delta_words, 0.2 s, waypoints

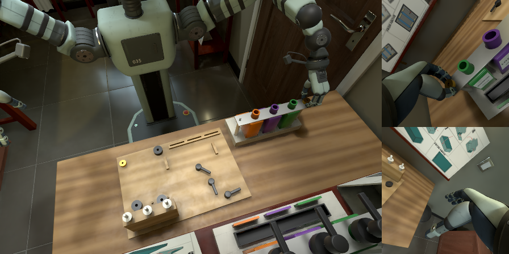R -418 397 271, 1 100 0, -1 0 -100, 81, tips 13 -10 103, 18 89 104, 3 90 105, -11 90 102. L 388 604 487, 0 100 1, -28 -1 96, 19, tips 14 -23 104, 19 -55 105, 5 -54 105, -8 -34 52. Base. Camera 1536, -3 84 54, 100 3 0

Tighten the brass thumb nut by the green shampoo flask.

R right 0 tipaway 0 L right 1 cw 27 close 15t499490498i500503499m500505498r500500499 B500500500
